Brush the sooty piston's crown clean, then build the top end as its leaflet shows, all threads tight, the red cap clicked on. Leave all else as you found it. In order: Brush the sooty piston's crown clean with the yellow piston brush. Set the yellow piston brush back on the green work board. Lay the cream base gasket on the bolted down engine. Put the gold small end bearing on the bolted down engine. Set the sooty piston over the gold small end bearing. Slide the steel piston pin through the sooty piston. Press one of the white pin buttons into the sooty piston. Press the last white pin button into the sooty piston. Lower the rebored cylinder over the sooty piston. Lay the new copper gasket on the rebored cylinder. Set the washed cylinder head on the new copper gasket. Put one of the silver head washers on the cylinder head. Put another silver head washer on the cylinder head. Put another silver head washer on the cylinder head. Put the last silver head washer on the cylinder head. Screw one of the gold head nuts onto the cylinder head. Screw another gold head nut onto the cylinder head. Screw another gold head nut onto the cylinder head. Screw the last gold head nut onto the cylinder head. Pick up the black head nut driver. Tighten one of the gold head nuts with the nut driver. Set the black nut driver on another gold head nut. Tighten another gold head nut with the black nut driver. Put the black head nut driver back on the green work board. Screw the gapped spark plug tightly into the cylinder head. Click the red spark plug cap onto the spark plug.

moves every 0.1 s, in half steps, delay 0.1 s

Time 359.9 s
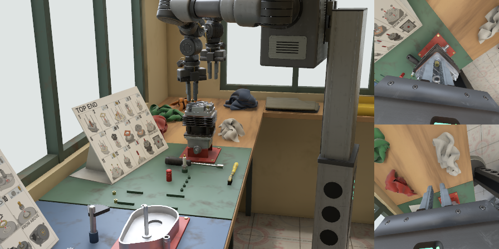C516 R529588747500600500593500463018e576492774 L504599684501600499586500551016e488505631

L502500498500376502500
L500500498500378502500e500500500
Re500502500 L500500498500376500500e498504498
Re500504500 L498498500500376500500e502492502
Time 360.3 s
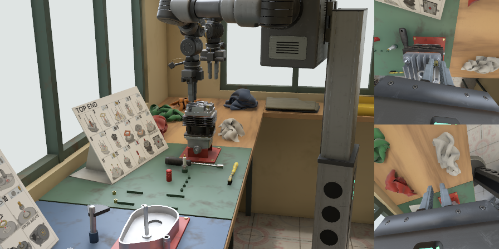C516 R529588746500600500593500463018e576493774 L505599684500600499533501594016e488506631

Re500500500 L500500500500376500500e500496500
Re500500500 L500500500500376502500e502498502
Re498500500 L502500500498376502500e500502500
Re500502500 L500498500500376500500e500502500
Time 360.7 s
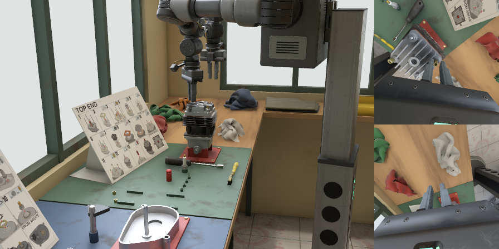C516 R529588747500600500593500463018e576493774 L504599684500600499455501589016e488505631

L500500500500376500500e498500500
Re500502500 L500500498500376500500e498500498
L500500498498376500500e500496502
L500500500500376502500e500500502
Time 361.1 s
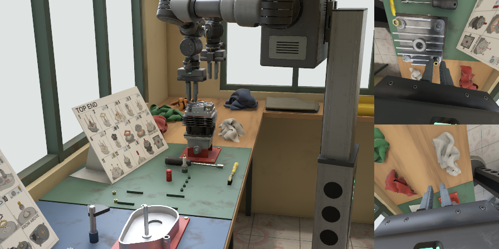C516 R529588746500600500593500463018e577493774 L505599684501600499402501520016e488505631

Re498494498 L500500500500398502500
L502500500500442500500
hold
L498500498500498500500
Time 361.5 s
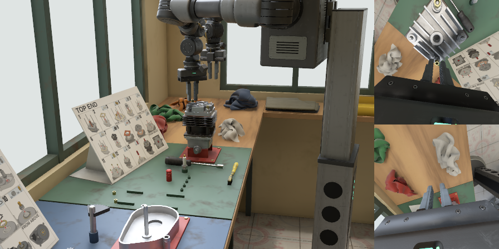C516 R529588747500600500593500463018e576492774 L505599684500600499406500466016e488506631

L500498498500500500493
L500498500
hold
hold
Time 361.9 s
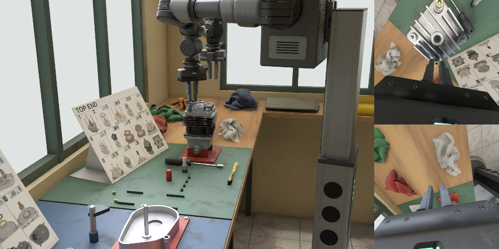C516 R529588747500600500593500463018e576492774 L505599684501600499407500464010e488506631

L500500500500524500497
L500500500500568500500
L498500500500608500500
L498500500500624500500e511466511
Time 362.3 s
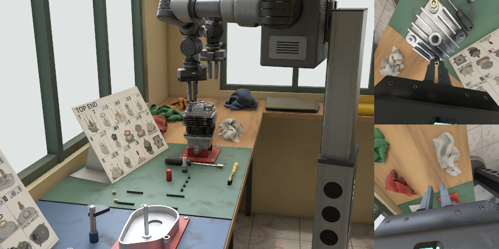C516 R529588746500600500593500463018e576492774 L505599684501600499402500481009e488505631

L498500500500628498500
L498500500500628498500
L498500500502612498500
L496500500502582500500
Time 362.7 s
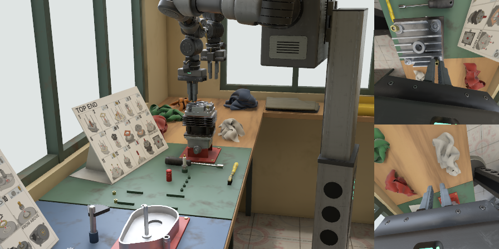C516 R529588746500600500593500463018e576492774 L505599684501600499425502566009e490498633

L496500502502556500500e509478507
L496500502500544502500
L496500502500542502500
L496500502500542502500
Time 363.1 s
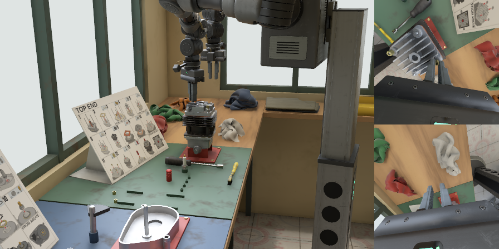C516 R529588746500600500593500463018e576492774 L505599683501600499452501588009e492495634

L496500502500558500500e496504498
L496500502502588500500e496510498
L496500502502614500500e498502498
L496500502502624500500e498500498
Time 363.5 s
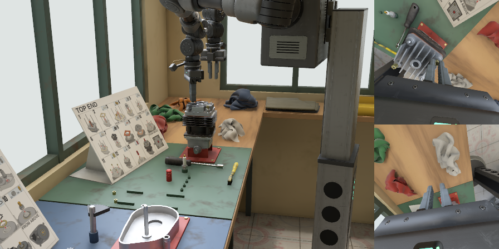C516 R529588746500600500593500463018e576492774 L505599683501600499489501599009e492495634

L496500504500628500500e500500500
L496500504500628500500e500498500
L496500504502628500500e500500500
L496500504502628498500
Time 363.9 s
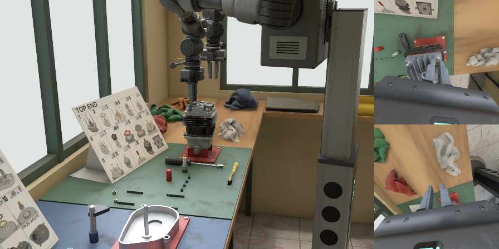C516 R529588746500600500593500463018e576492774 L505599683501600498572501569009e492495634

L498500504502626498500e500500500
L497500506502626500500e496508498
L497500506502628500500
L497500506502630498500e500500500
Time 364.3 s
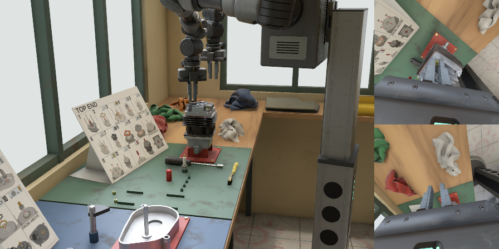C516 R529588746500600500593500463018e576492774 L505599683501600498600499505009e492495634

L497500506502628498500e498500498
L500500504502626498500e498502498
L500500504502626498500e498500498
L500500504502628498500e504494502
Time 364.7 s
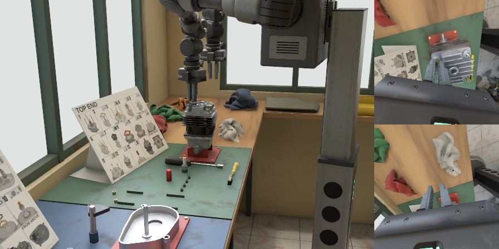C516 R529588746500600500593500463018e576492774 L505599683500600498571499429009e492495634

L500500504502612498500
L500500504502582500500
L500500504500556500500
L500500502500544500500
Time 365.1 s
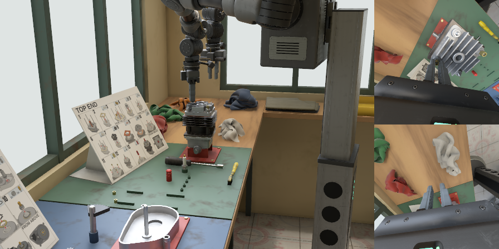C516 R529588746500600500593500463018e576492774 L504599683500600499503499400009e493492635

L500500502500542500500
L500500502502542500500
L500500502500534500500
hold
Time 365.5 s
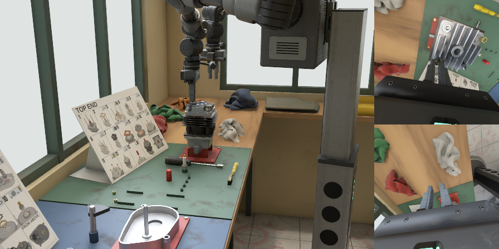C516 R529588746500600500593500463018e576492774 L504599683500600499475499403009e494490636

L500500502500506500500
hold
hold
L500500502500500500507
hold
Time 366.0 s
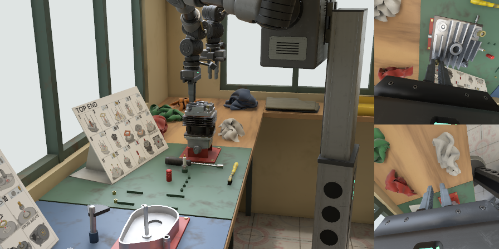C516 R529588746500600500593500463018e576492774 L504599683500600499470499405009e495490636

hold
hold
L502500500500492500500
L502500498500454500500
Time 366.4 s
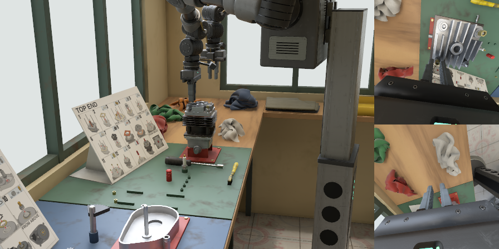C516 R529588747500600500593500463018e576492774 L504599684500600499470499405016e495490637

L500500498500412500500
L500500498500384500500
L498500500500378502500
L500500500500376502500
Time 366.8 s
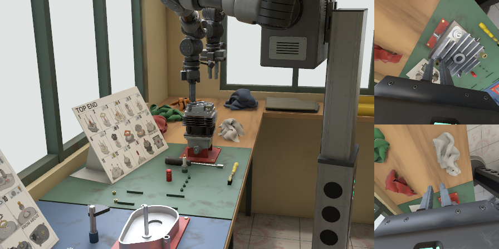C516 R529588746500600500593500463018e576492774 L505599684501600499534499406016e492495634

L500500500500374502500
L500500500500376500500
L500500498500376500500
L500500498500378502500
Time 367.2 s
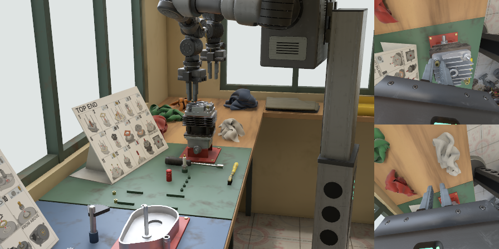C516 R529588747500600500593500463018e576492774 L504599684501600499587499451016e490500633

L500500500500376502500
Re498500500 L500500500498376502500e498514500
L500500500498380500500e498506502
Re500500500 L502500500500408500500e502494502
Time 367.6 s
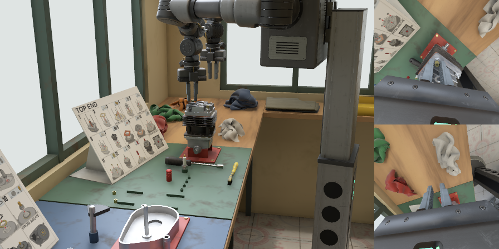C516 R529588746500600500593500463018e576492774 L504599684501600499593500537016e488505631

L502500500500434500500e500492502
L500498498500454502500
L500500498500458502500
L500500498500460500500
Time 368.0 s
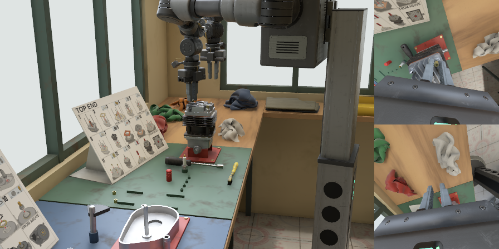C516 R529588746500600500593500463018e576492774 L505599684500600499575500567016e489504631

L500500500500454500500e498504500
L500500500500430500500e500494502
L500500500500402502500
L500498500500382502500e498500502
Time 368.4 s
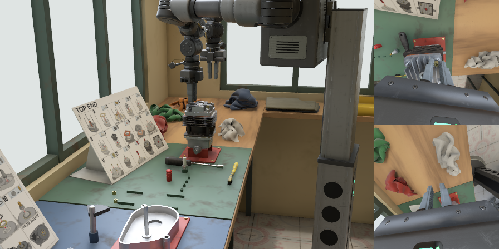C516 R529588747500600500593500463018e576492774 L504599684500600499536501593016e488505631

Re502502500 L500500500500376500500e502498502
L500500500500376500500e500494502
Re500500500 L500500500500376500500e502498502
L500500498498376500500e500502500
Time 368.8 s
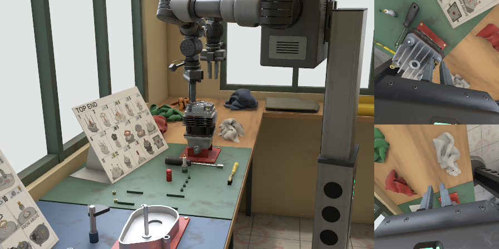C516 R529588747500600500593500463018e576492774 L505599684500600500468501595016e488505631

L500500498498376500500e500496502
L500498500500374502500
Re502500500 L500498500500376502500e502498502
L500500500500376502500e500504500
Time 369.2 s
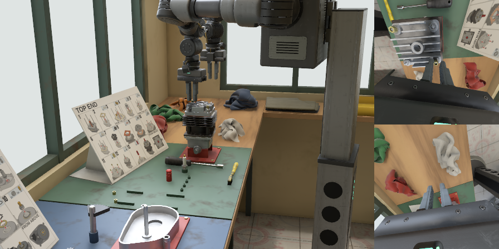C516 R529588747500600500593500463018e576493774 L505599684500600499409501542016e488505631

Re500502500 L500500498500386500500e502492502
L502500500500422500500
L500500500500462500500
hold
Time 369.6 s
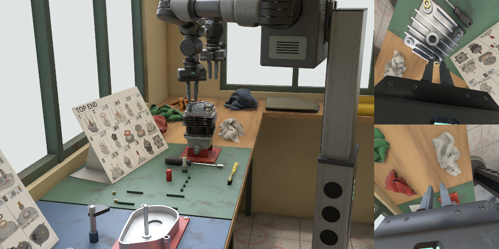C516 R529588746500600500593500463018e577493774 L504599684500600499402500479016e488505631

L500500500500500500493
hold
hold
hold
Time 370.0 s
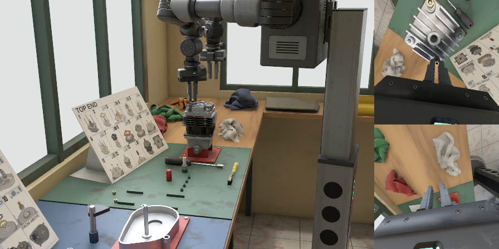C516 R529588747500600500593500463018e577493774 L505599684500600499402500478009e489505631

L498500498500500500497
hold
L498500498500508500500
L498500498500546500500e504480504
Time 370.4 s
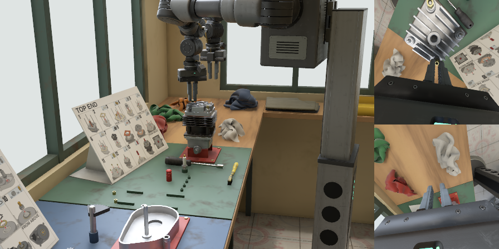C516 R529588747500600500593500463018e577493774 L505599684501600499402500478009e488505631

L498500498500588500500
L498500498500616500500
L498500498500624500500
L498500500500626500500e513462512
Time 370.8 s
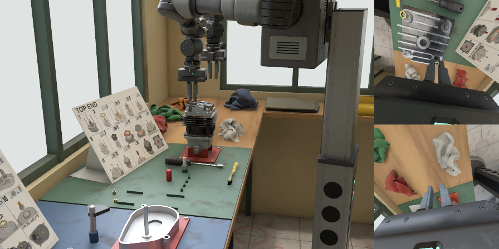C516 R529588747500600500593500463018e577493774 L505599684501600499409501542009e490500633

L496500500500624500500
L496500500500626500500e511474509
L496500500500622500500
L494500501500596500500e504488502
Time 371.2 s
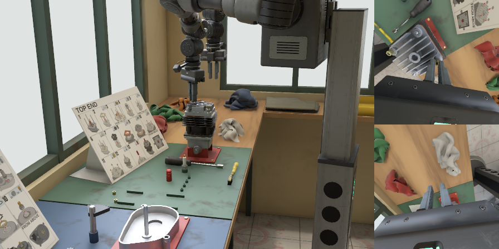C516 R530588746500600500593500463018e577493774 L505599684501600499458501591009e492496634

L494500501500568500500e500498500
L494500501502548500500e495508495
L494500501502542500500
L494500503502540502500
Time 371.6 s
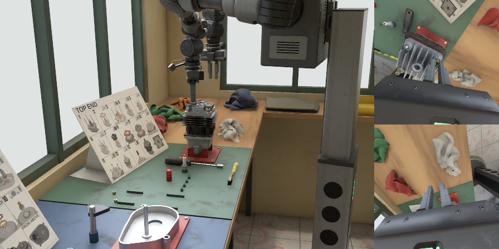C516 R529588746500600500593500463018e577493774 L505599683501600499504501600009e492495634

L494500503500546502500e504492502
L494500503500572502500e500500500
L494500503502600500500e495510495
L494500503502620500500
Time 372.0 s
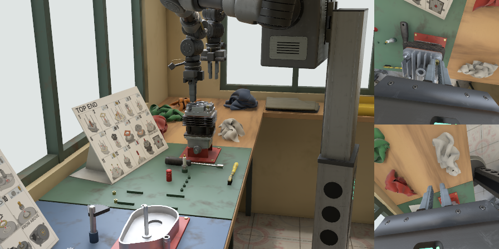C516 R530588746500600500593500463018e577493774 L505599683501600498538501593009e492495635

L493500505502620500500e498500498
L495500505502598500500
L495500505502568500500
L495500505502548500500e500498500
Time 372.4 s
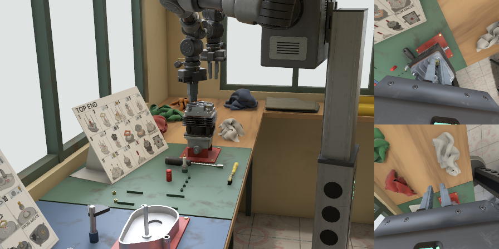C516 R529588746500600500593500463018e577493774 L505599683501600498590500544009e492495635

L495500505502542500500e496508498
L497500506502542500500
L497500506502548500500
L497500506502572500500e498498498
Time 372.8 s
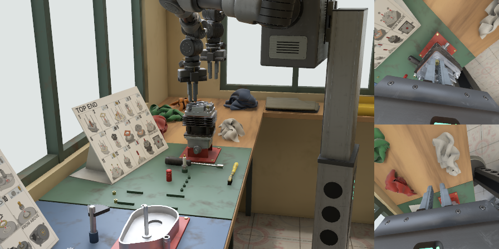C516 R529588746500600500593500463018e577493774 L505599683501600498598500521009e492496634

L497500506502600500500e500500500
L497500506502620498500e500502500
L499500506502626498500e500500500
L499500506502626498500e498498498
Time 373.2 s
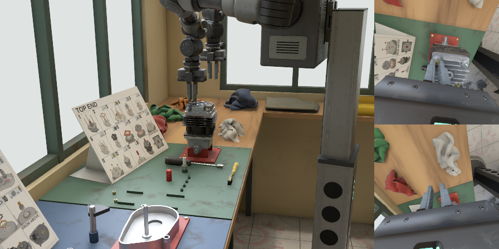C516 R529588746500600500593500463018e576493774 L505599683500600498591499459009e492495635

L499500506502626498500e500502500
L501500506502626498500e500500500
L502500504502626498500e500500500
L502500504502626498500
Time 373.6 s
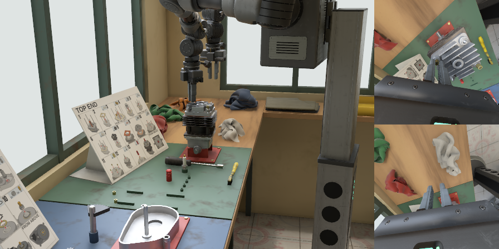C516 R529588746500600500593500463018e577493774 L504600683500600499533499406009e492495635

L502500504500618498500
L502500502500582498500
L502498502500538500500
hold
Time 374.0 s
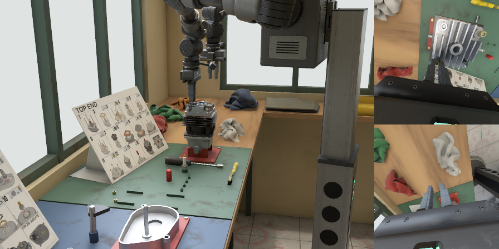C516 R529588746500600500593500463018e577493774 L504600683500600499469499405009e494492636

hold
hold
L502498502500498500507
hold
hold
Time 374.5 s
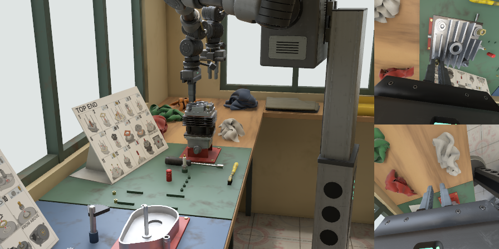C516 R529588746500600500593500463018e577493774 L504600683500600499468499405009e494492636

hold
L500500498500476500500
L500500498500434500500
L500502498500396500500
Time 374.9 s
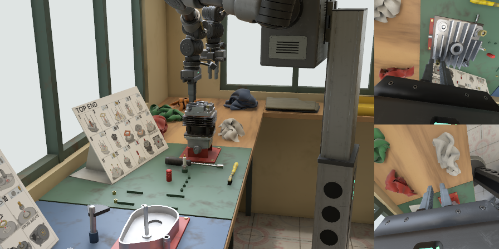C516 R529588747500600500593500463018e577493774 L505599684500600499476499403016e493493636

L500502498500380500500
L498500500500376502500
L498500500500376502500
L500500500500376502500
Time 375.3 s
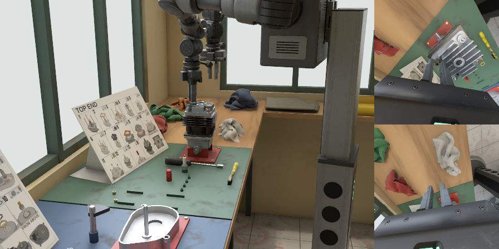C516 R529588746500600500593500463018e577493774 L504599684501600499551499414016e490499633

L502500498500376500500
L500500500500376502500
L500500500500376502500e494520497
L500500500500376502500e498512498
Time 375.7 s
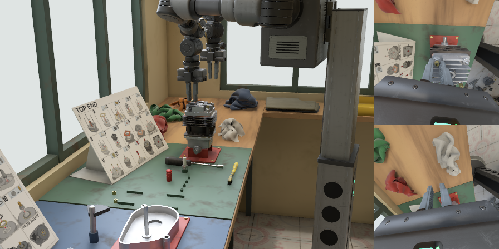C516 R529588746500600500593500463018e577493774 L504599684500600499597499477016e489505631

Re500504500 L500500498500378500500e500500500
Re498492498 L502500500500378500500
Re498492498 L500498500500376500500e502498502
Re500494498 L500500498500374500500e502502502
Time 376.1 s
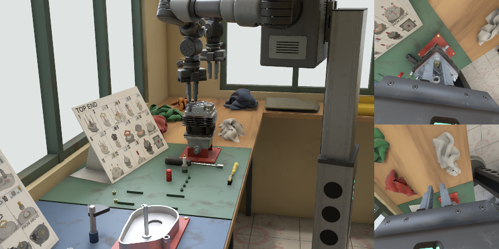C516 R529588747500600500593500463018e576492774 L505599684501600499585500553016e488506631

L498498498498376502500e504490504
Re502502502 L500500500498376502500e502502502
L502500500500376502500e500500502
L502500500500376500500e498502498
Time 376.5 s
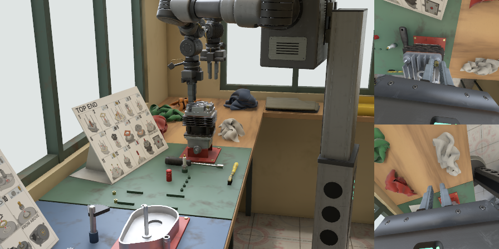C516 R529588746500600500593500463018e576492774 L504599684500600499519501598016e488505631

L500502498500376500500e498500498
Re500502500 L498498500500376500500e500498500
L500500500500376502500e500500502
L500498500500376502500e500500500
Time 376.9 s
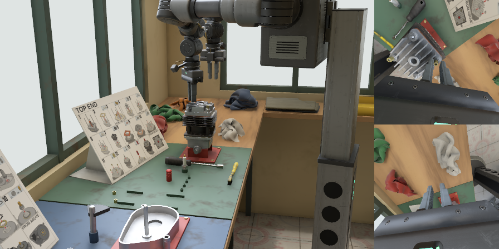C516 R529588746500600500593500463018e576493774 L504600684501600499452501588016e488506631

L502500500498376500500e500502502
Re500498500 L500498500500376500500e500500500
Re500500500 L500500498500374500500e500500500
L500500498500400502500
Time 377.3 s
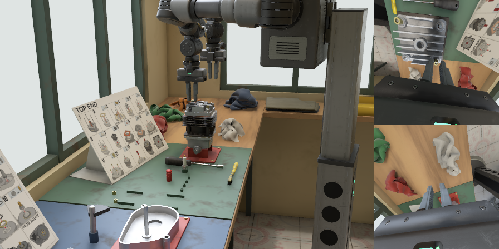C516 R529588747500600500593500463018e577493774 L505599684501600499403501526016e488506631

L500502498500442500500
L500500500500480500500
hold
L500500500500500500493
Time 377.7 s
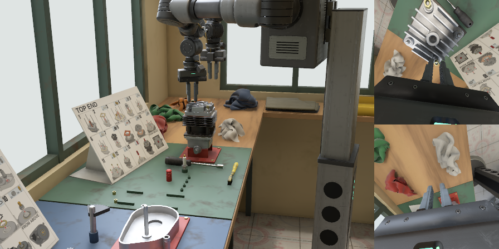C516 R529588746500600500593500463018e577493774 L504599684500600499402500480016e488507631

hold
hold
hold
L498500498500524500497
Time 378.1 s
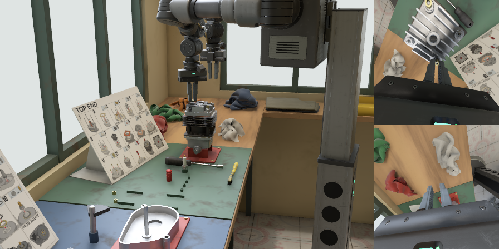C516 R529588747500600500593500463018e577493774 L505600684500600499402500480010e488507631

L498500498500568500500
L498500500500604500500e507470509
L498500500500620500500
L498500500500624500500
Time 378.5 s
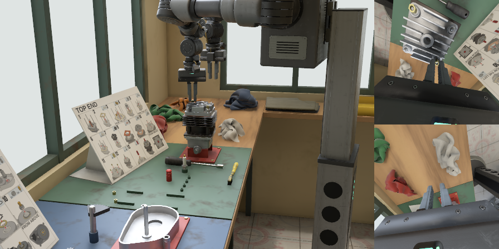C516 R529588747500600500593500463018e577493774 L505600684501600499401501515009e489504631

L496500500500624500500
L496500500500624500500e513462512
L496500500500626500500
L496500500502626500500e511478509
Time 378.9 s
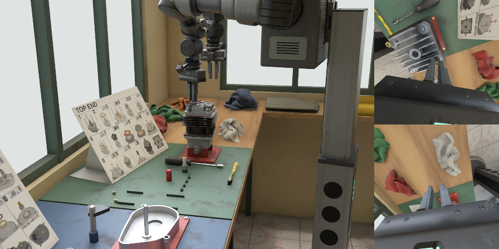C516 R529588746500600500593500463018e577493774 L505600684501600499442501581009e491498633

L494500501502626500500e505492505
L494500501502608500500e500502500
L494500503502578500500
L494500503502554502500
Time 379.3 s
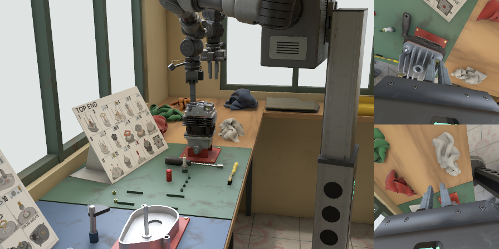C516 R529588746500600500593500463018e577493774 L505600683501600499522501597009e492496634

L494500503502544502500
L494500503502542502500e500504500
L496500504500542500500
L496500504502556500500e500500500
